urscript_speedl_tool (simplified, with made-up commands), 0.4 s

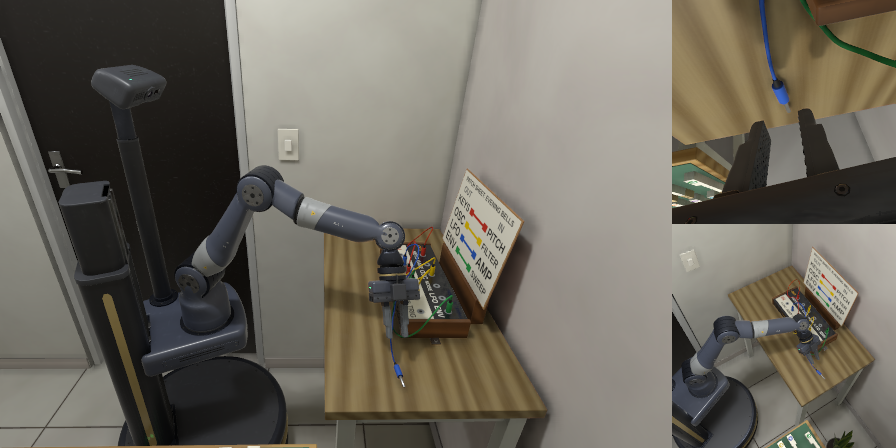R 162 614 648, 9 83 -55, 99 0 16, 27. Base. Camera 696, 1 46 89, 100 -3 0

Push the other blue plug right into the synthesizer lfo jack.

speedl(in_tool([-0.001, 0.002, 0.012, 0.00, 0.00, 0.01]), a=5)
rq_move(193)
set_base([0.000, 0.000, 0.000])
